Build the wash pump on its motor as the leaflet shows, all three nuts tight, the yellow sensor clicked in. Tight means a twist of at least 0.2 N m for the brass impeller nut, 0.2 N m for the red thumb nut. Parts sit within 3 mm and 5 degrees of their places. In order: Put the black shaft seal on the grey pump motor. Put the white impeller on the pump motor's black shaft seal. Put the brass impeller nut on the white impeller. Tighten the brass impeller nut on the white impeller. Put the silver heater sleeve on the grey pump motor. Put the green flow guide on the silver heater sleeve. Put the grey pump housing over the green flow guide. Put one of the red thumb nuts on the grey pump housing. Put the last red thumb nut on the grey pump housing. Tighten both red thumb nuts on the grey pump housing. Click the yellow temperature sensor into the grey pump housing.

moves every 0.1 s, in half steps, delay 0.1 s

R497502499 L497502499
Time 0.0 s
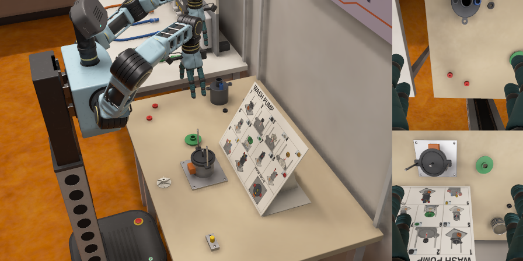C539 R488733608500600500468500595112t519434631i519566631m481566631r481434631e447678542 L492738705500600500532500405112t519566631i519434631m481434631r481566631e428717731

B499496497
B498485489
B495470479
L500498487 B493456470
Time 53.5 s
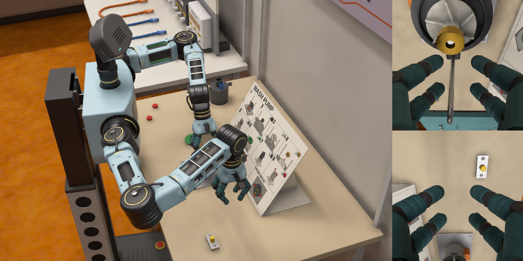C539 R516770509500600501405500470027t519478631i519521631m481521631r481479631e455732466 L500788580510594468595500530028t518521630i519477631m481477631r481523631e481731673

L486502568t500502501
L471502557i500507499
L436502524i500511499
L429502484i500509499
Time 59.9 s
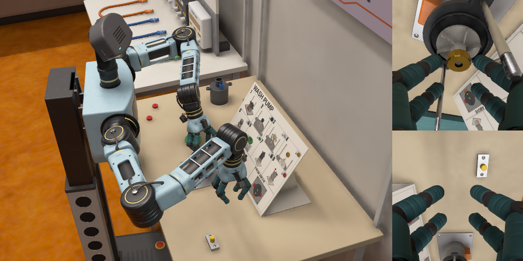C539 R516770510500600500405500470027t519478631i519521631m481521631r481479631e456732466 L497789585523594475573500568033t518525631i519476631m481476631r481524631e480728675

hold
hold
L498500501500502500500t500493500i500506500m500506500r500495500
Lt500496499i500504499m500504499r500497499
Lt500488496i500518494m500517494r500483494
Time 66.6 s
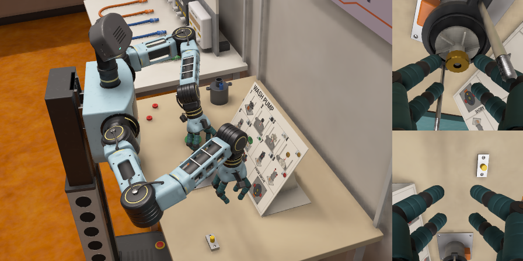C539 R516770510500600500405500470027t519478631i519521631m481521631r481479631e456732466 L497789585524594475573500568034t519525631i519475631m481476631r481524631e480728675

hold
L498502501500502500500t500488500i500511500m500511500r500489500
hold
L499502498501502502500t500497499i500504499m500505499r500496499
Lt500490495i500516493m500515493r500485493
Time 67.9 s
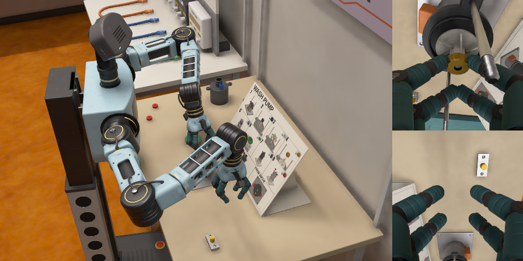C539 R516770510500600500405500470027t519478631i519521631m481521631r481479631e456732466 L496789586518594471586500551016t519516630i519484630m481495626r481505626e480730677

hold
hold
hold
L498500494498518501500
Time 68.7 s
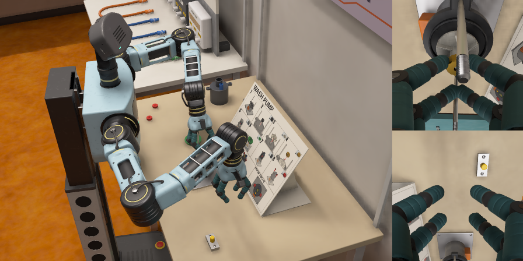C539 R516770510500600500405500470027t519478631i519521631m481521631r481479631e456732466 L495789586510594468595501531016t520515629i519484630m481495626r481505626e479731678

hold
Li500531480m500525483r500476483
hold
hold
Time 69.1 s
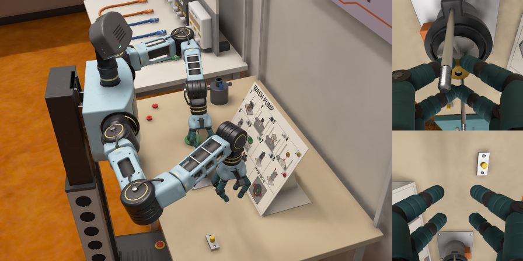C539 R516770511500600500405500470027t519478631i519521631m481521631r481479631e456732466 L495789587505594467599500517003t520510627i519490627m481495626r481505626e479731679

Lt499486493i500523487m500520488r500481488
Lt500495498i500508497m500507497r500493497
Lt500501500i500499500m500499500r500501500
Lt500503500i500497500m500497500r500503500
Lt499504500i500496500m500496500r500504500
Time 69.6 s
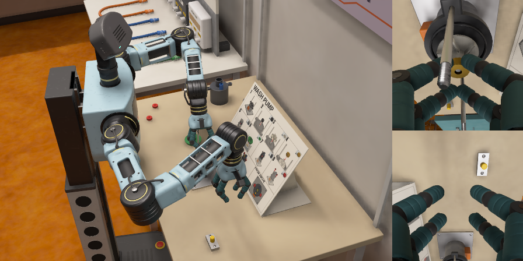C539 R516770510500600500405500470027t519478631i519521631m481521631r481479631e456732466 L495789587505594467599500517009t521512628i519487628m481493627r481506627e479731679

Lt499510501i500491501m500488502r500512502
Lt498511502i500490502m500487503r500514503
Lt498511502i500490502m500488503r500512503
L498502501500498500500t498504502i500496501r500508502
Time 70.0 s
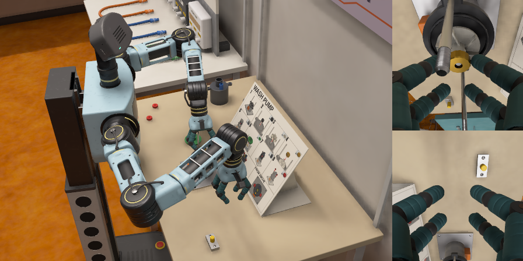C539 R516770509500600500405500470027t519478631i519521631m481521631r481479631e455732466 L495789584506594466599500516031t519524630i519477630m481482629r481518629e479731678

L499502504500484500500t499499501i500500501m500495502
L501500504500468500500m500497501r500503501
L503500503500456500500
L503500503500452500500
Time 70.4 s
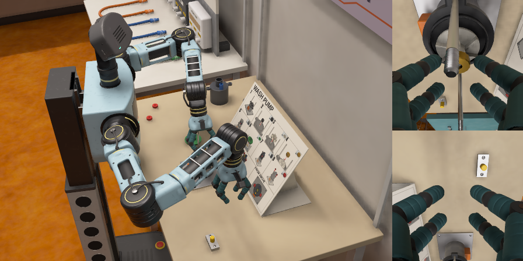C539 R516770510500600500405500470027t519478631i519521631m481521631r481479631e455732466 L495789585509594467596500527034t518525631i519475631m481476631r481523631e479731678

L503502503500452500500
L501502504500452500500
L501502504500452500500
L501500504500454500500
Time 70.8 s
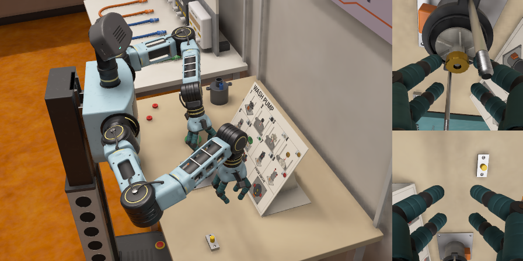C539 R516770510500600500405500470027t519478631i519521631m481521631r481479631e456732466 L496789585518594471584500554033t518524631i519475631m481476631r481524631e479729677

L501500502499468498500
hold
hold
hold
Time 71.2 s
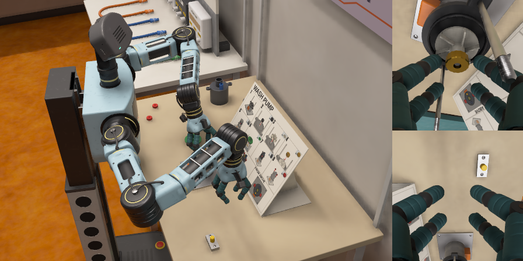C539 R516770510500600500405500470027t519478631i519521631m481521631r481479631e456732466 L497789586523594475573500568033t518524631i519475631m481476631r481524631e480728675

L499502503500500500500
hold
hold
hold
L498504501
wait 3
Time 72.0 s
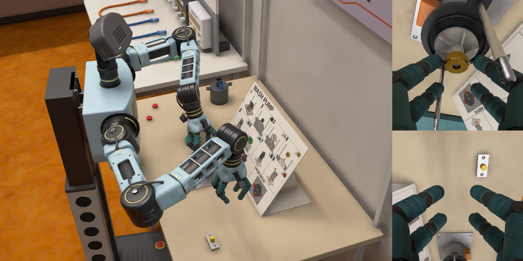C539 R516770510500600500405500470027t519478631i519521631m481521631r481479631e456732466 L497789586523594475573500568033t518524631i519475631m481476631r481524631e480728675

L498500501t500494500i500506500m500506500r500495500
L499498498500502500500t500496499i500504499m500504499r500497499
Lt500489496i500518494m500518494r500483494
Lt500496500i500505500m500505500r500496500
Lt500503501i500499500
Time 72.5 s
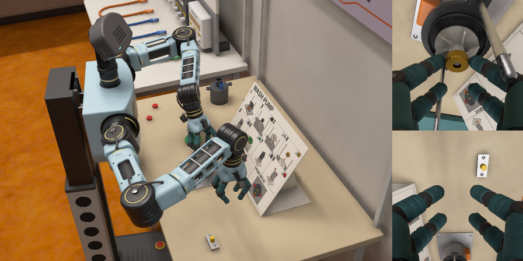C539 R516770510500600500405500470027t519478631i519521631m481521631r481479631e456732466 L497789585523594475574500567022t518519630i519480630m481482630r481518629e480728675

L498500501500502500500m500499503r500501503
L496502499500516500500i500499500m500501501r500498501
L496502499500530500500t500499500i500501500m500501500r500498500
L494502500500542500500t500488496i500518494m500516493r500485493
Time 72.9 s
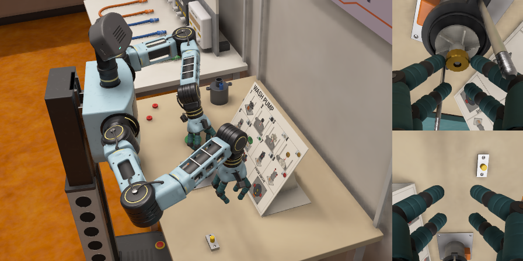C539 R516770510500600500405500470027t519478631i519521631m481521631r481479631e456732466 L497789585522594474575500566026t518522631i519479631m481486631r481515631e480728675

L494500500500544500500t500477491i500533484m500530483r500471484e495500510
L496500499500532500500t500474487i500539476m500534476r500467477
Lm500527480r500473481
Lt500475487i500539475m500528479r500472480
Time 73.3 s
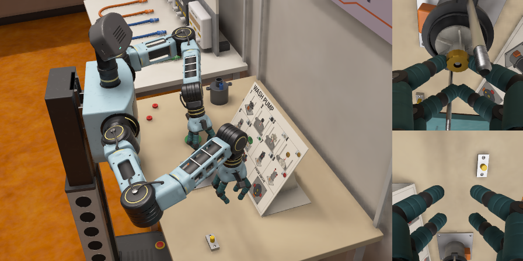C539 R516770510500600500405500470027t519478631i519521631m481521631r481479631e456732466 L496789585515594470589500546018t518517630i519482630m481496627r481506627e480729677

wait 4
L496498501
hold
hold
L494498500500516500500
L494498500500534500500
L492498501500546500500
